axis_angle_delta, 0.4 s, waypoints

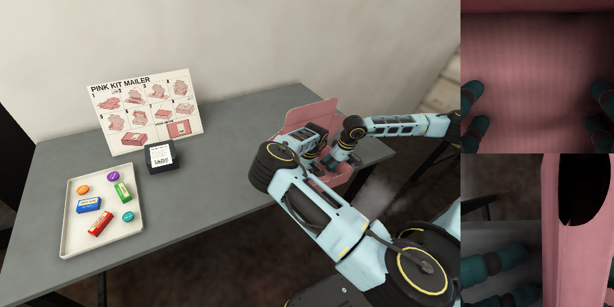R 476 -125 -6, 0 1 -100, 0 100 1, 19, tips 19 -14 110, 19 21 108, -19 21 108, -19 -6 110. L 479 52 16, 0 0 -100, 0 100 0, 95, tips 18 55 131, 19 -56 131, -19 -55 131, -19 55 131. Base. Camera 72 515 701, 66 -27 -70, -38 -92 0

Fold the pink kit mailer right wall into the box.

right position: 0.1 0.5 6.8; rotation: -0.77 -0.37 -0.52 0.4; gripper: 4.7; thumb: 0.0 -1.7 0.5; index: 0.0 1.1 0.7; middle: 0.0 1.1 0.7; ring: 0.0 -2.6 0.5
left position: -0.1 0.1 -1.0; rotation: 0.07 0.86 0.50 0.2; gripper: 8.0; thumb: 0.1 -0.7 0.1; index: 0.0 0.7 0.1; middle: 0.0 0.3 0.1; ring: 0.0 -0.3 0.1
base: 0.0 0.0 0.0
